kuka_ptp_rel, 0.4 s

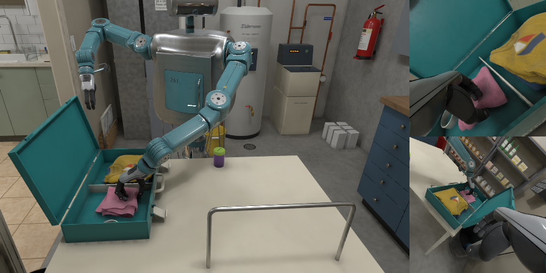R joints 45 109 -57 133 97 -33 -10, 334 -360 1043, 0 0 -100, 82 57 1, 34, tips 15 23 124, 21 71 125, 4 71 126. L joints 65 5 -75 35 92 -43 -48, 596 27 840, 1 -2 -100, -47 88 -3, 31, tips 15 -24 124, 21 -69 125, 4 -70 125. Torso joints 367. Base. Camera 1221 573 1477, -82 -35 -45, -39 92 1

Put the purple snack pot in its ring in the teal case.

R: PTP_REL {A1 -0.01, A2 0.01, A3 0.03, A4 0.05, A5 -0.07, A6 -0.01, A7 0.09}
R: GRIP(33.9)
L: PTP_REL {A1 3.43, A2 -3.61, A3 -2.89, A4 -4.48, A5 -2.73, A6 -5.24, A7 4.34}
L: GRIP(30.4)
